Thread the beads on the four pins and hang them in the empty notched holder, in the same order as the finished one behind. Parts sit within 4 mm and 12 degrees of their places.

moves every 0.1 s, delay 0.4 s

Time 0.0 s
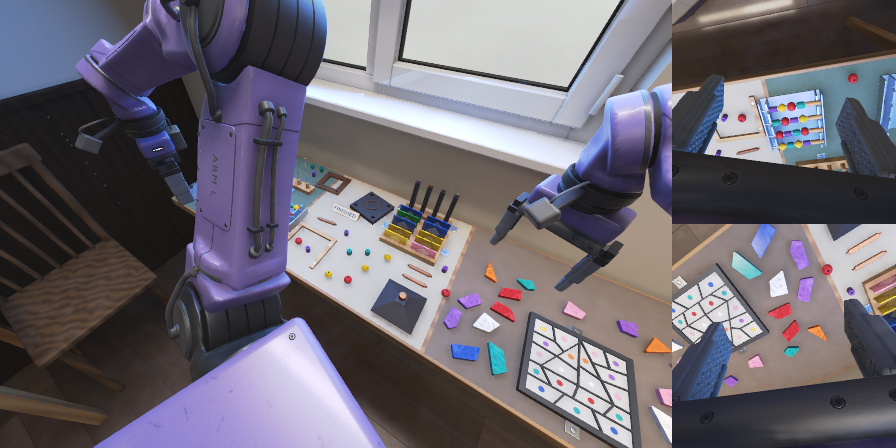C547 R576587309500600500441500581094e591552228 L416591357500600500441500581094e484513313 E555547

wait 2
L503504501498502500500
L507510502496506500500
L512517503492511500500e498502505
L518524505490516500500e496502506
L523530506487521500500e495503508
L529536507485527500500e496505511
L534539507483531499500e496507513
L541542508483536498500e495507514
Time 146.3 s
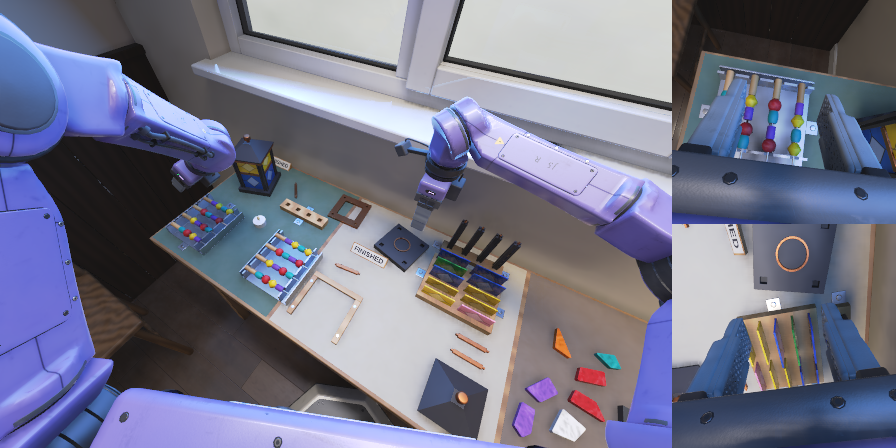C552 R549615342500600500553500585060e608568284 L407613371439570537552500585060e440518288 E507552

hold
hold
hold
hold
hold
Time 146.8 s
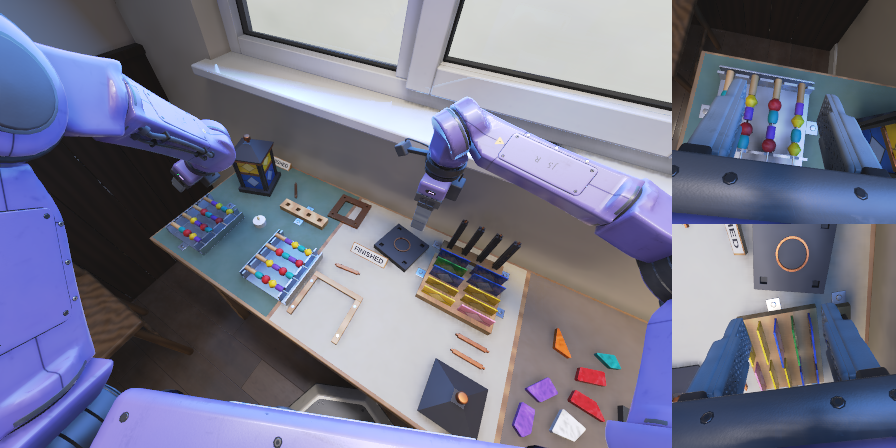C552 R549615342500600500553500585060e608568284 L407613371439570537552500585060e440518288 E507552

hold
hold
hold
hold
hold
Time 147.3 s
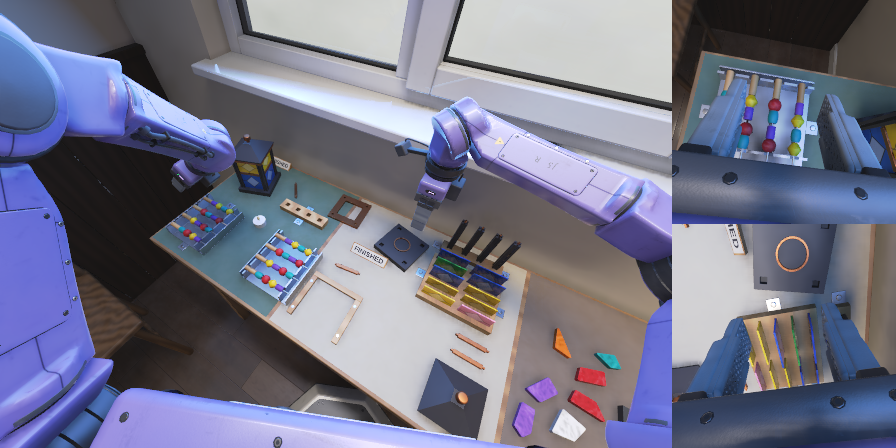C552 R549615342500600500553500585060e608568284 L407613371439570537552500585060e440518288 E507552

hold
hold
hold
hold
hold
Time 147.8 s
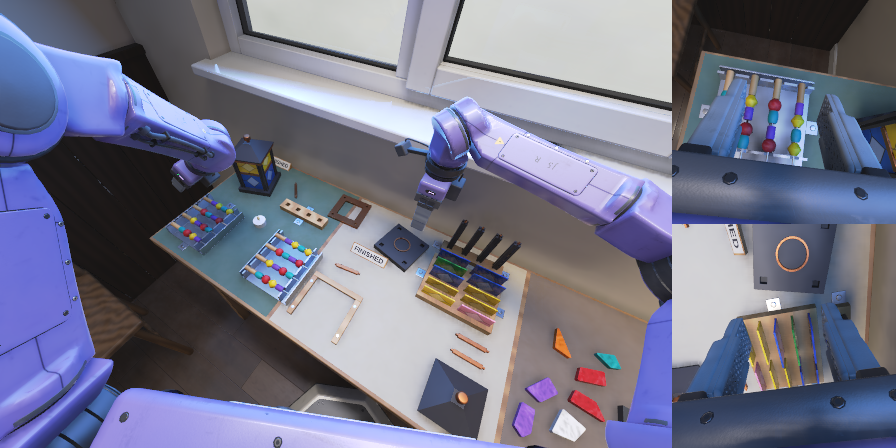C552 R549615342500600500553500585060e608568284 L407613371439570537552500585060e440518288 E507552

hold
hold
hold
hold
hold
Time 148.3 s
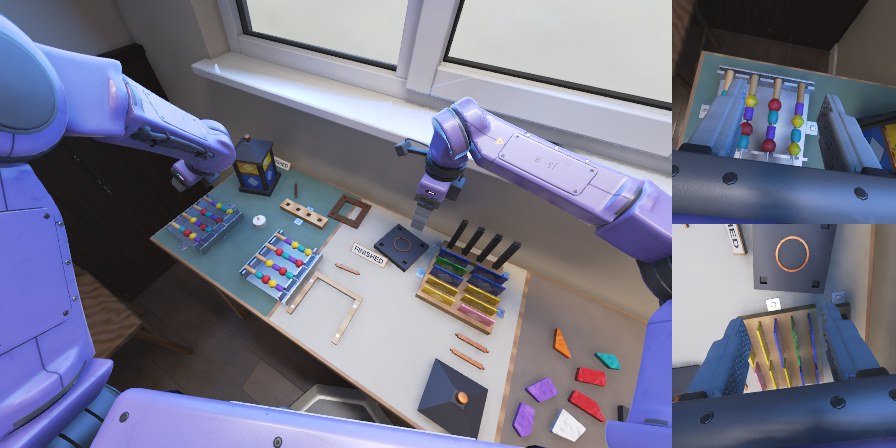C552 R549615342500600500553500585060e608568284 L407613371439570537552500585060e440518288 E507552

hold
hold
hold
hold
hold
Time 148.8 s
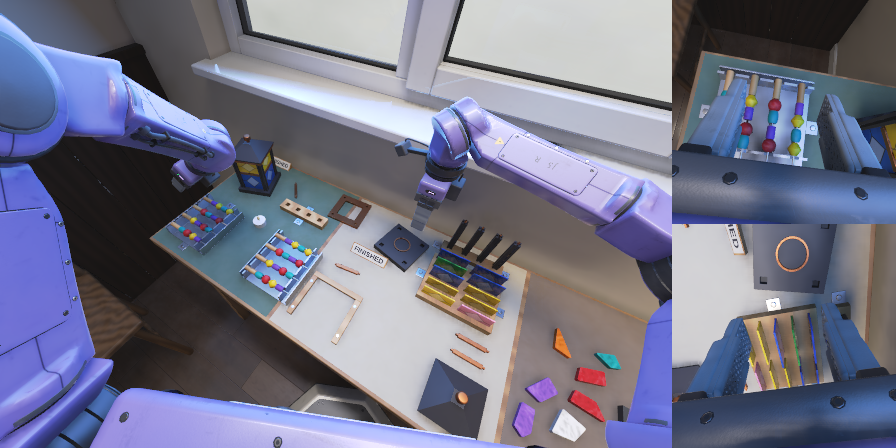C552 R549615342500600500553500585060e608568284 L407613371439570537552500585060e440518288 E507552

hold
hold
hold
hold
hold
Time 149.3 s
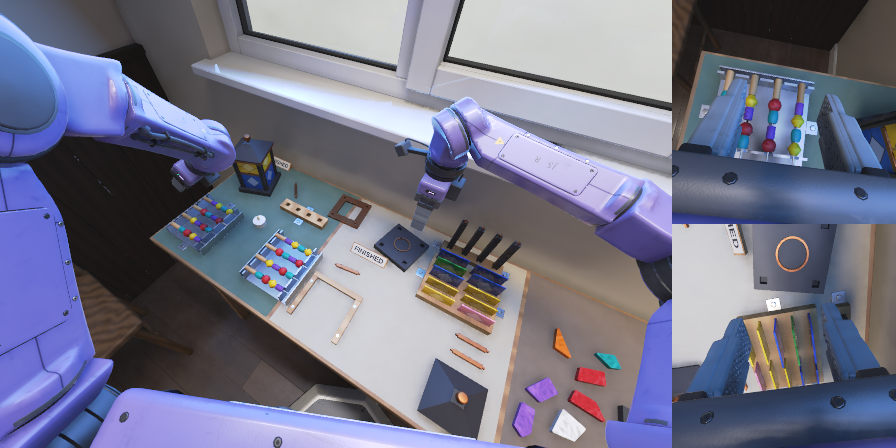C552 R549615342500600500553500585060e608568284 L407613371439570537552500585060e440518288 E507552

hold
hold
hold
hold
hold
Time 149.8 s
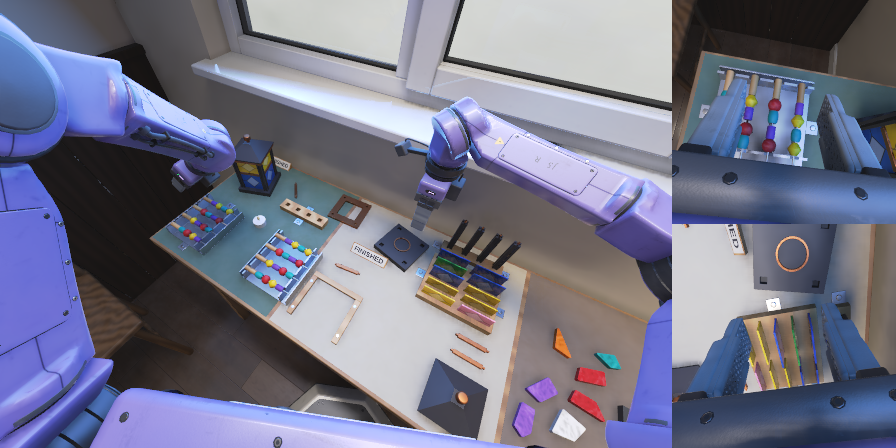C552 R549615342500600500553500585060e608568284 L407613371439570537552500585060e440518288 E507552

hold
hold
hold
hold
hold
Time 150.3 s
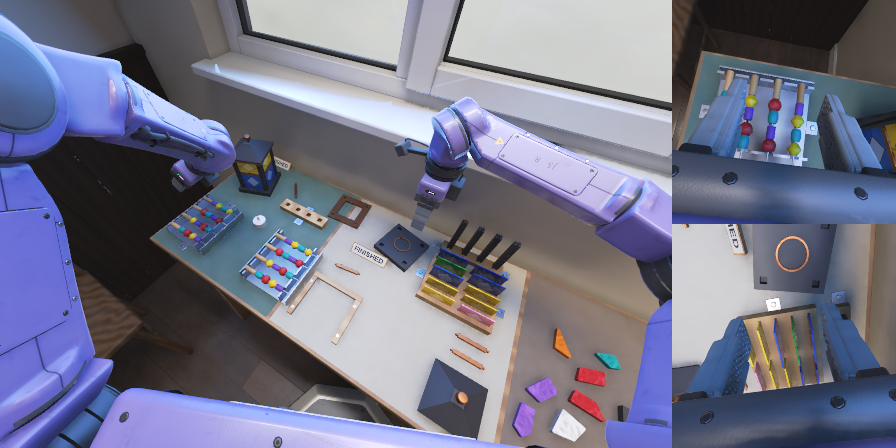C552 R549615342500600500553500585060e608568284 L407613371439570537552500585060e440518288 E507552

hold
hold
hold
hold
hold
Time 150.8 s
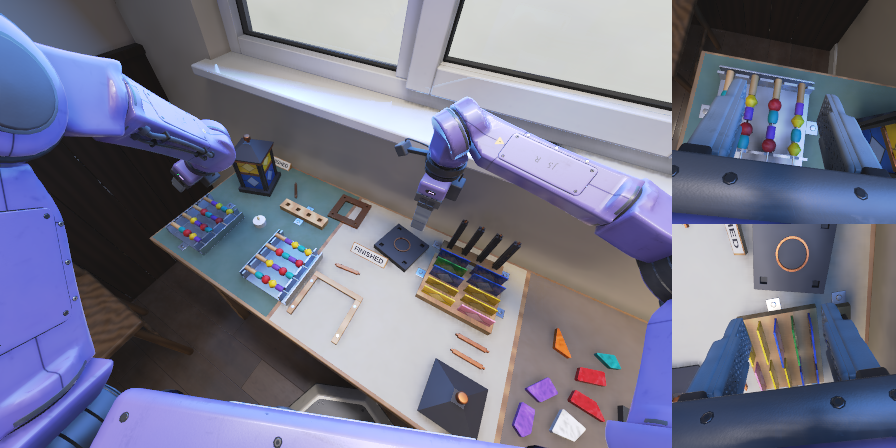C552 R549615342500600500553500585060e608568284 L407613371439570537552500585060e440518288 E507552

hold
hold
hold
hold
hold
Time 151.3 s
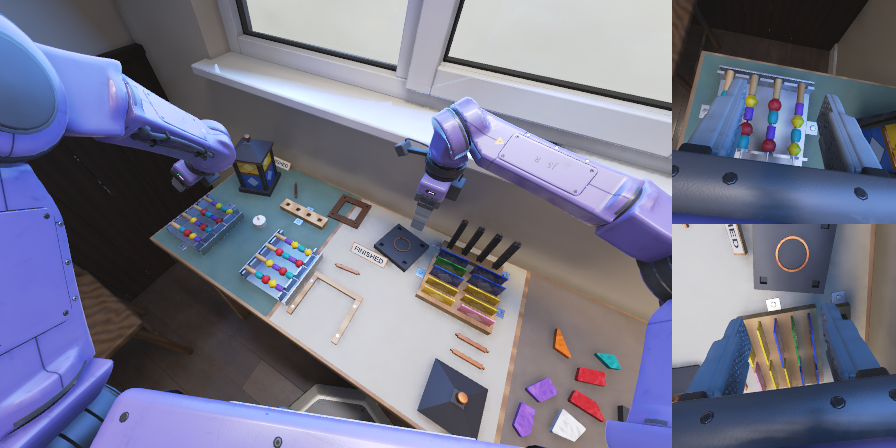C552 R549615342500600500553500585060e608568284 L407613371439570537552500585060e440518288 E507552

hold
hold
hold
hold
hold
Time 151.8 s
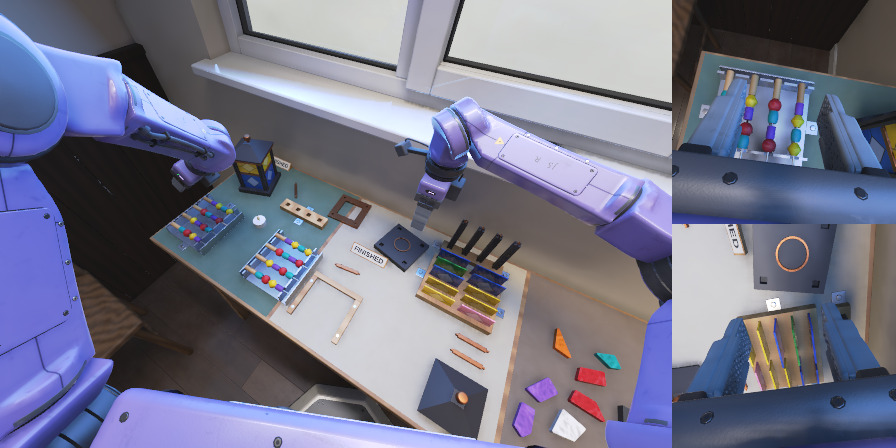C552 R549615342500600500553500585060e608568284 L407613371439570537552500585060e440518288 E507552

hold
hold
hold
hold
hold
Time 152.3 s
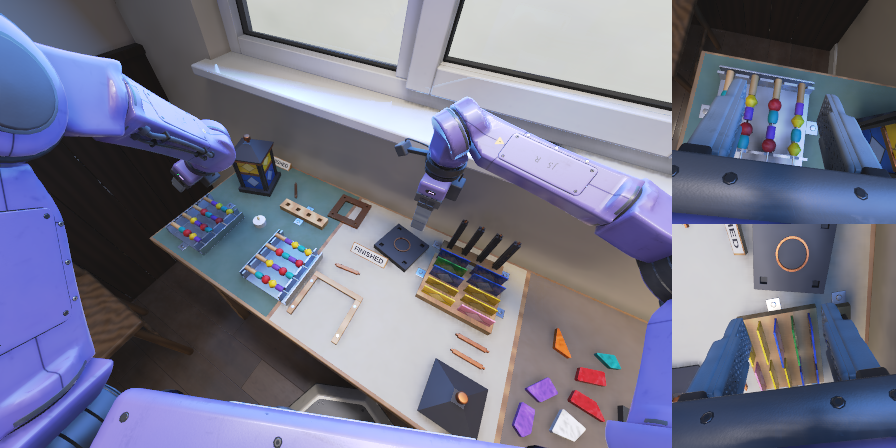C552 R549615342500600500553500585060e608568284 L407613371439570537552500585060e440518288 E507552

hold
hold
hold
hold
hold
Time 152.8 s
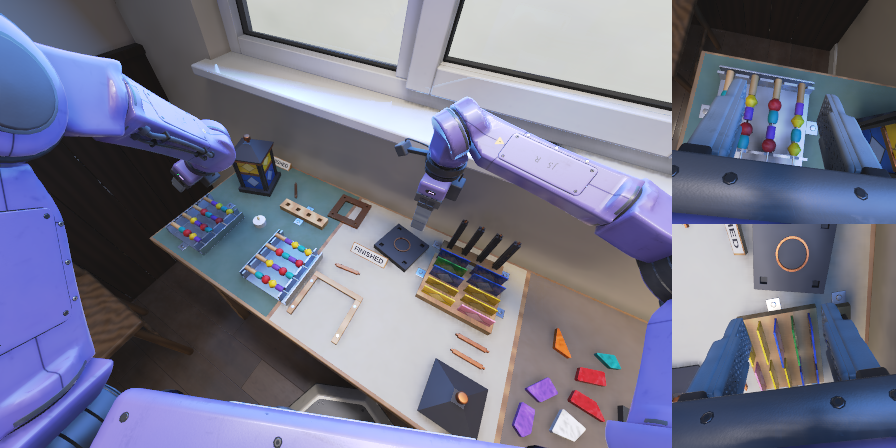C552 R549615342500600500553500585060e608568284 L407613371439570537552500585060e440518288 E507552

hold
hold
hold
hold
hold
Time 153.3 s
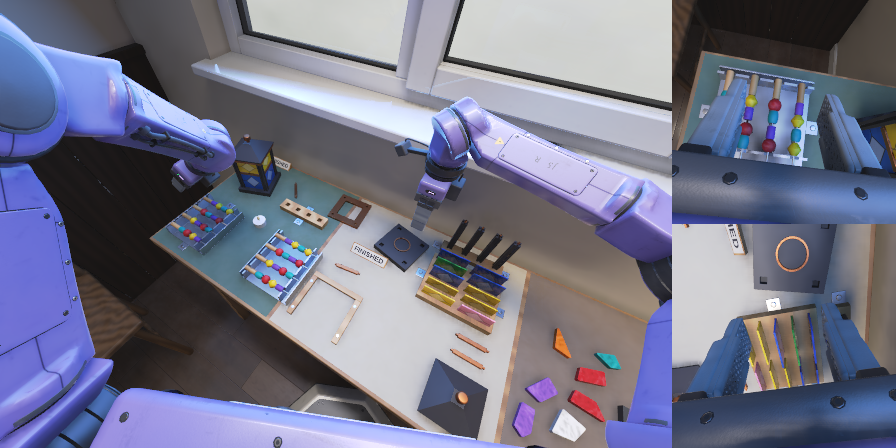C552 R549615342500600500553500585060e608568284 L407613371439570537552500585060e440518288 E507552

hold
hold
hold
hold
hold
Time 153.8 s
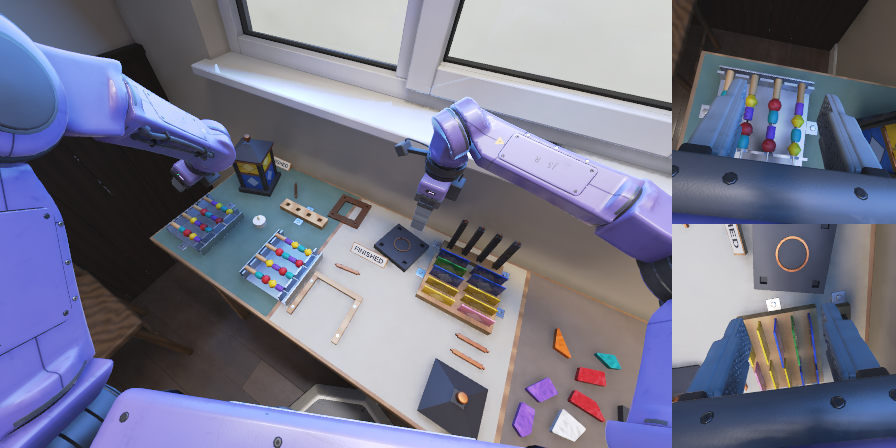C552 R549615342500600500553500585060e608568284 L407613371439570537552500585060e440518288 E507552

hold
hold
hold
hold
hold
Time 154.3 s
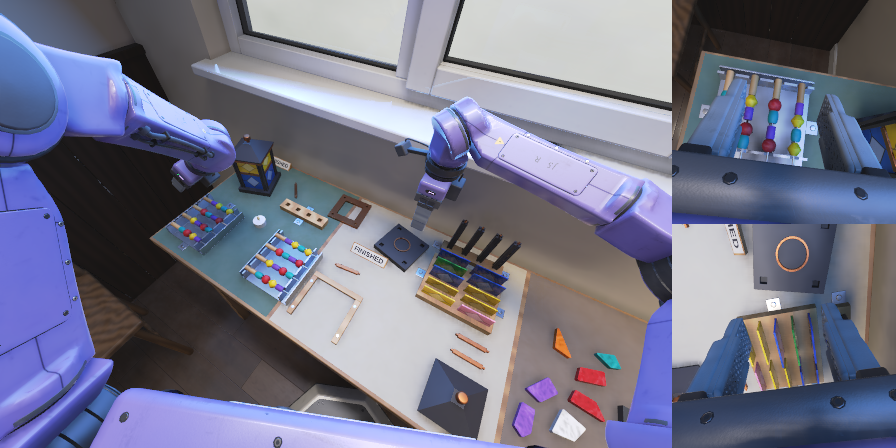C552 R549615342500600500553500585060e608568284 L407613371439570537552500585060e440518288 E507552

hold
hold
hold
hold
hold
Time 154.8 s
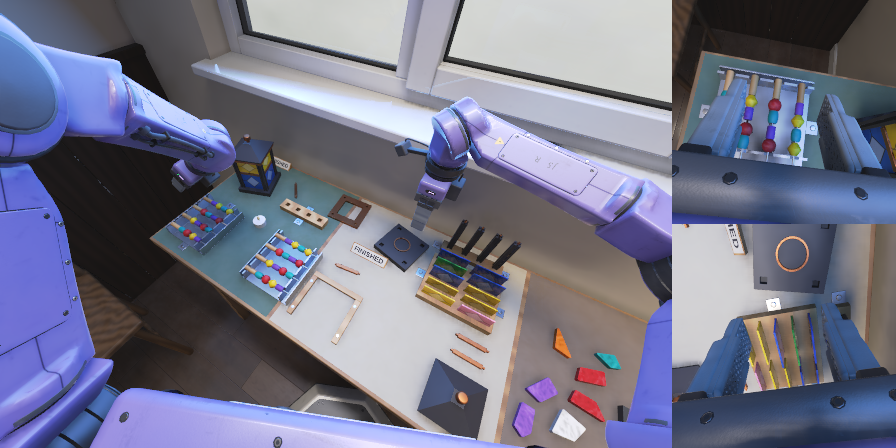C552 R549615342500600500553500585060e608568284 L407613371439570537552500585060e440518288 E507552

done
